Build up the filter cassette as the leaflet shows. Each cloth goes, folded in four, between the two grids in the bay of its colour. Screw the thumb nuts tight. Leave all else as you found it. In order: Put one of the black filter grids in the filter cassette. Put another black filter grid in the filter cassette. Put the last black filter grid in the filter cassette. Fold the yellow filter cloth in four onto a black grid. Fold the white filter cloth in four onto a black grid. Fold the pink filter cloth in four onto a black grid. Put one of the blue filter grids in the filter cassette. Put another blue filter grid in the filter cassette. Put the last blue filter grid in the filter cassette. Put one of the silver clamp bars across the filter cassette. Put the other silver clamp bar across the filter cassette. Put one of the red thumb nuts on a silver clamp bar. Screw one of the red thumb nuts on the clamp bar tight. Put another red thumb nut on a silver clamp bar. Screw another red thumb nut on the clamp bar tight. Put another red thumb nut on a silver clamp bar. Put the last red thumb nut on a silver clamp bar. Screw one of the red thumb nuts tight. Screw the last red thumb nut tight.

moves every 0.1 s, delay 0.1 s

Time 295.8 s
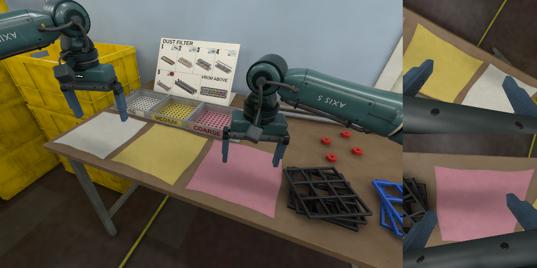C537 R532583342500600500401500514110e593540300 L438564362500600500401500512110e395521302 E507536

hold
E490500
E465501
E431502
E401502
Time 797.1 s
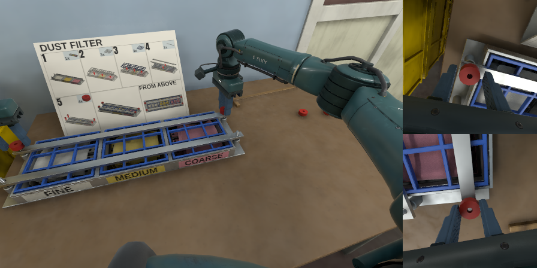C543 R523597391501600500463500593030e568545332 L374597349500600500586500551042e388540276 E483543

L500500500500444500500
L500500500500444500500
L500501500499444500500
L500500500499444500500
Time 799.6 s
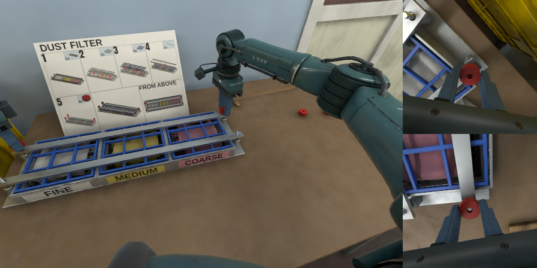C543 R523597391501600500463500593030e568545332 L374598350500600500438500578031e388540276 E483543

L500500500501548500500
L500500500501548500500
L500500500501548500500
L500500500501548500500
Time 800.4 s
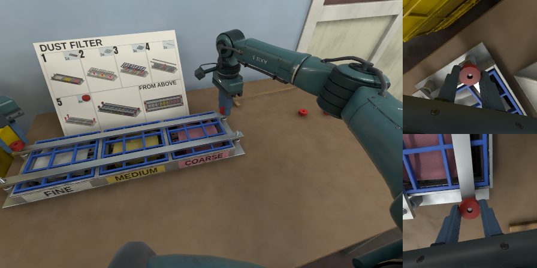C543 R523597391501600500463500593030e569545332 L374598349500600499566501575031e388540276 E483543

L500500501501548499500
L500500501501548499500
L500500501501549499500
L500500500501549499500
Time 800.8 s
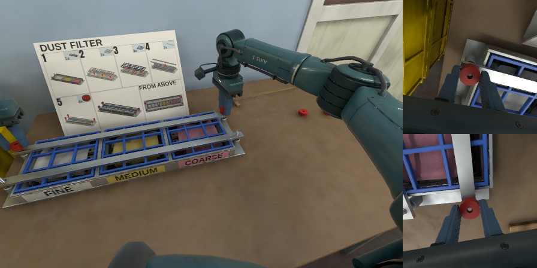C543 R523597391501600500463500593030e568545332 L374598349499600499599501515031e389540276 E483543

L500500500501548499500
L500500501501548499500
L501500501501548499500
L501500501501548499500e499496499
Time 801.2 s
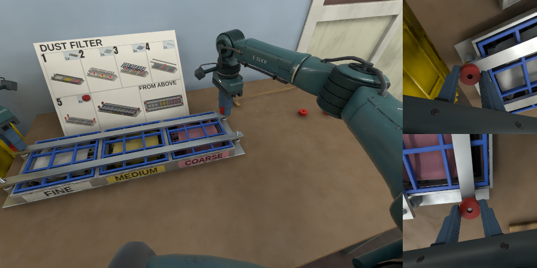C543 R523597391501600500463500593030e568545332 L374598349499600500585501448031e388541276 E483543

L501500500501548499500
L501500500500548499500
L501500500500548500500
L501500500500548500500
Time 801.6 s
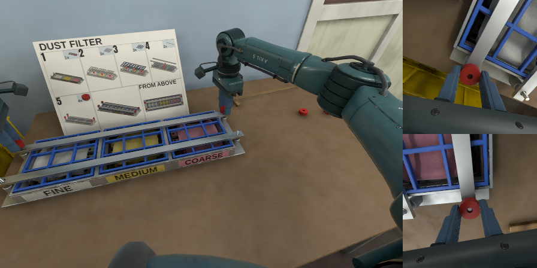C543 R523596391501600500463500593030e569544332 L374597349500600500532500405031e388539276 E483543

L501500500500548500500
L501500500500549499500
L501500500500549499500
L501500500501548500500
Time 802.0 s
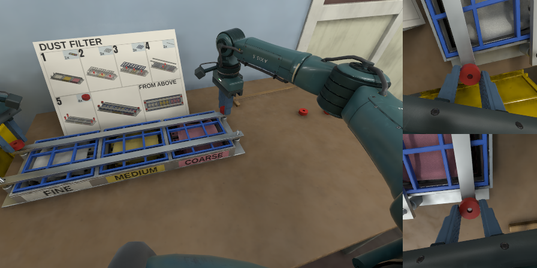C543 R523596391501600500463500593030e569544332 L374597350500600500463500407031e388539276 E483543

L501500500501545500500
L501500500500529499500
L501500500500511499500
hold
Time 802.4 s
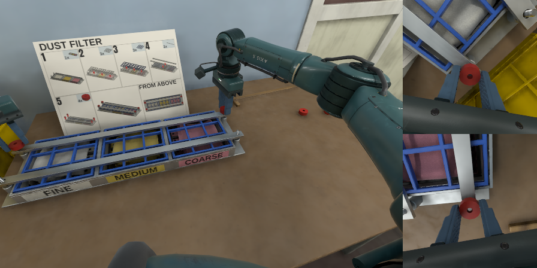C543 R523596391501600500463500593030e569544332 L374597350500600500428500431031e388539276 E483543

hold
L501500500500500499511
hold
hold
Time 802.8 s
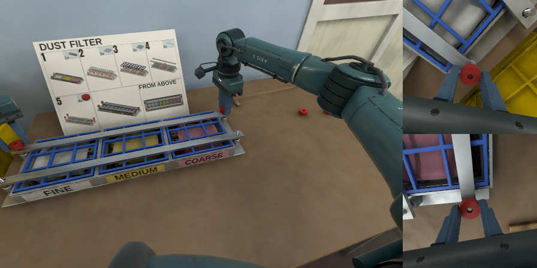C543 R523596391501600500463500593030e568544332 L374597350500600500428500431042e388539276 E483543

hold
hold
hold
L499500500500477501500
L499500500500455501500
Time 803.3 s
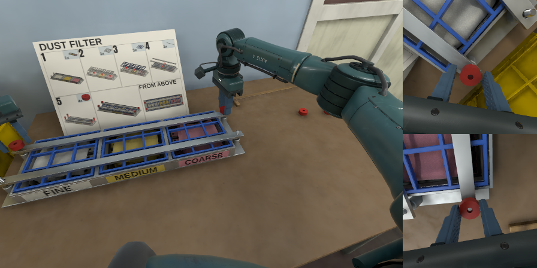C543 R523596391501600500463500593030e568544332 L374597350500600500430500429042e388539276 E483543

L500499500500445500500
L500499500500444500500
L500500500499444500500
L500500500499444500500
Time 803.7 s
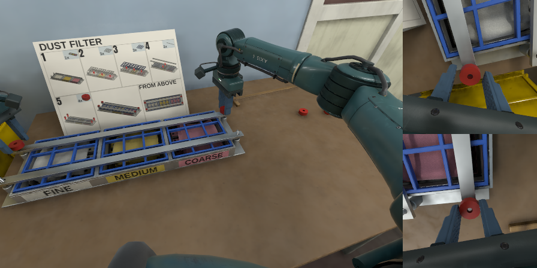C543 R523596391501600500463500593030e569544332 L374597350500600500501500400042e388539276 E483543

L501500500500444500500
L500500500500444500500
L500500500500444500500
L500500500499444500500
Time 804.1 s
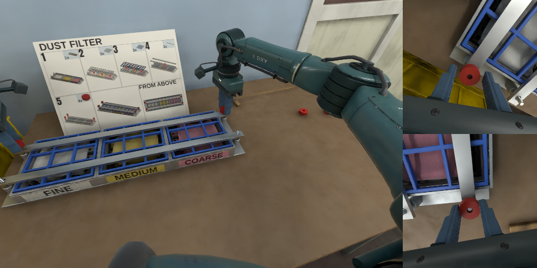C543 R523596391501600500463500593030e569544332 L374597350500600500574500432042e388540276 E483543

L500500500499444500500
L500501500500444500500
L500500500500444500500
L500500500499444500500
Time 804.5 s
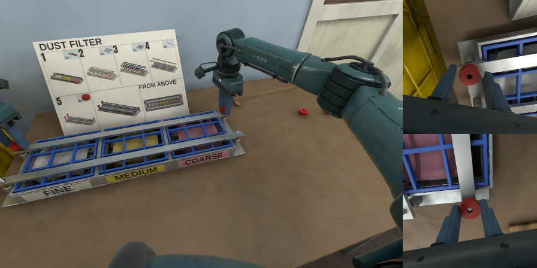C543 R523596391501600500463500593030e568544332 L374597350500600500600500507042e388540276 E483543

L501500500499444500500
L500500500500444500500
L499500500500444500500
L500500500499444500500e501497500
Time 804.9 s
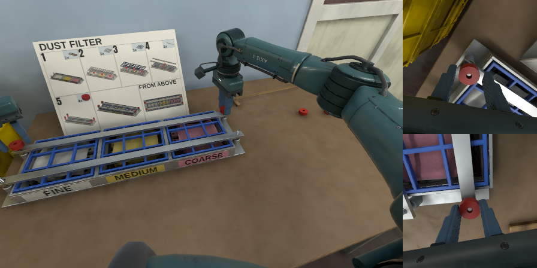C543 R523596391501600500463500593030e569544332 L374597350500600500564500577042e388540276 E483543

L501500500499444500500
L500500500499444500500
L500501499499444500500
L500500500499444500500
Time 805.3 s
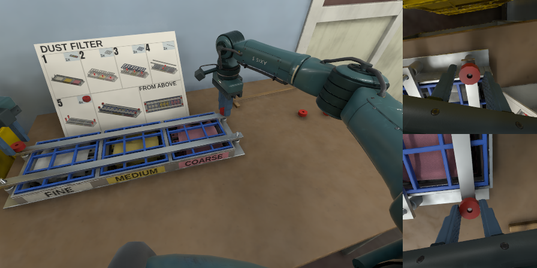C543 R523598391501600500463500593030e568545332 L374599350500600500488500599042e388541276 E483543

L500499500500444500500
L500499500500444500500
L500500500499444500500
L500500500499448500500
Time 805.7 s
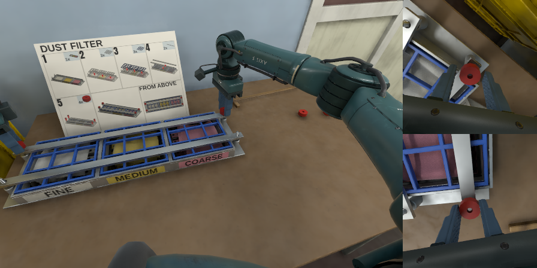C543 R523598391501600500463500593030e568545332 L374598349500600500420500560042e388541276 E483543

L500500500499467500500
L500500500500487500500
hold
hold
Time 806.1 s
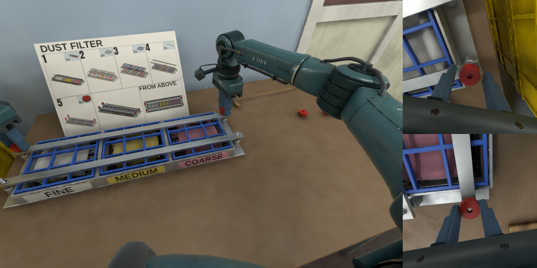C543 R523598391501600500463500593030e568545332 L374598350500600500403500523042e388541276 E483543

L500500500500501500478
hold
hold
hold
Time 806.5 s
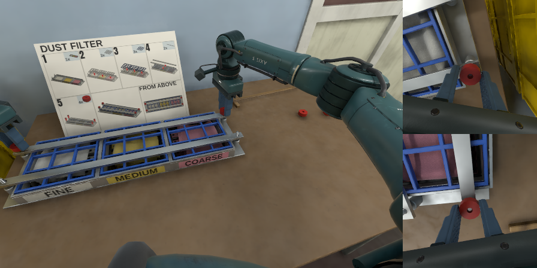C543 R523598391501600500463500593030e568545332 L374599350500600500403500524031e388541276 E483543

hold
hold
L500500500500519500500
L500500500500539500500
L500500500500548500500
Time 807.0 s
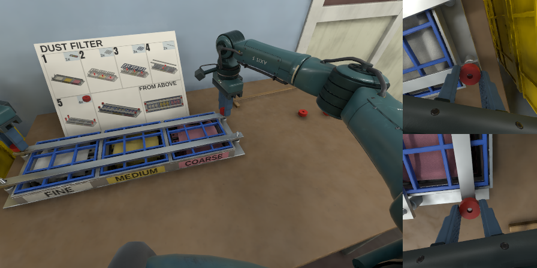C543 R523598391501600500463500593030e568545332 L374599350500600500409500541030e388541276 E483543

L500500500501548500500
L500500500501548500500
L500500500501548500500
L500500500501548500500
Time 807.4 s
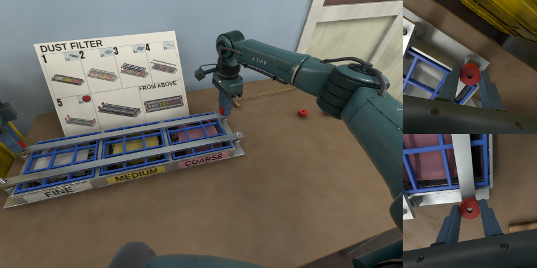C543 R523598391501600500463500593030e568545332 L374599350500600500456500590030e388541276 E483543

L500500500501548500500
L500500500501548500500
L500500500501548500500
L500500500501548500500
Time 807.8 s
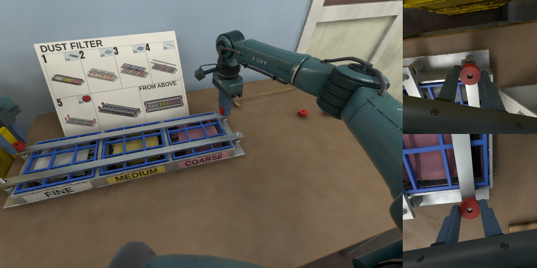C543 R523598391501600500463500593030e568545332 L374599349500600499524500597030e388541276 E483543

L500500500501548500500
L500500501501548500500
L500500501501548500500
L500500501501548499500
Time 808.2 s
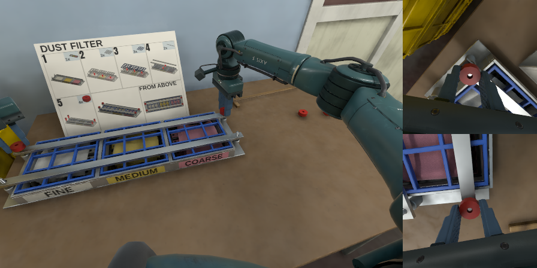C543 R523598391501600500463500593030e568545332 L374599349500600499581501559030e388541276 E483543

L500500501501549499500
L500500501501549499500
L500500501501548499500
L500500501501548499500
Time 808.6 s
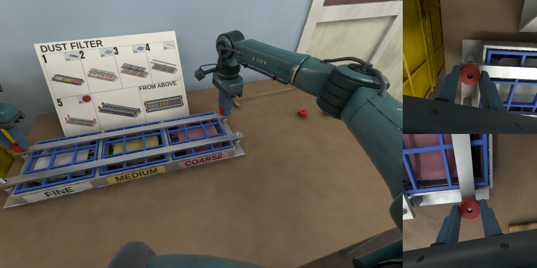C543 R523598391501600500463500593030e568545332 L374599349499600499600501493030e389541276 E483543

L501500501501548499500
L501500501501548499500
L501500501501548499500
L501500501501548499500
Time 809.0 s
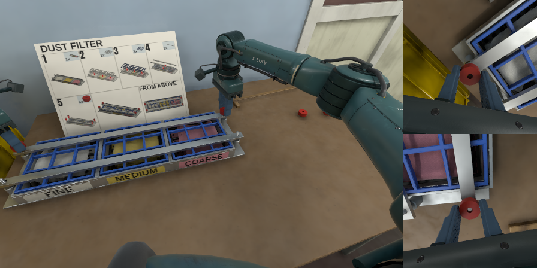C543 R523598391501600500463500593030e568545332 L374599349499600499572500430030e388541276 E483543

L501500501501548499500
L501500500500548499500
L501500500500548499500
L501500500500549499500
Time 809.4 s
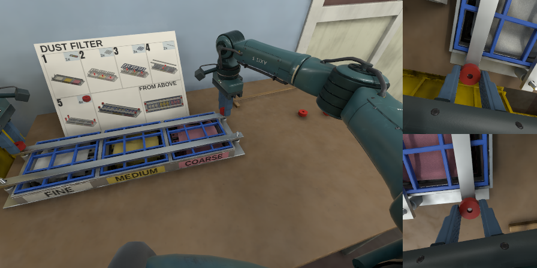C543 R523598391501600500463500593030e569545332 L373599349499600500511500401030e388541276 E483543

L501500500500549499500
L501500500501548500500
L501500500501545500500
L501500500500529500500
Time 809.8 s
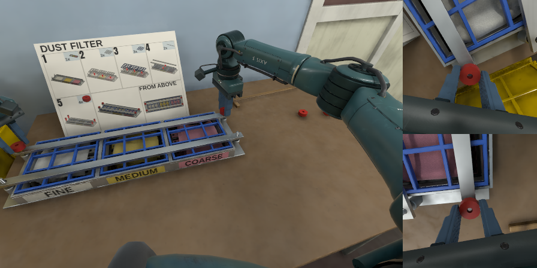C543 R523598391501600500463500593030e569545332 L374599349499600500444500417030e388541276 E483543

hold
L501500500500502499500
hold
hold
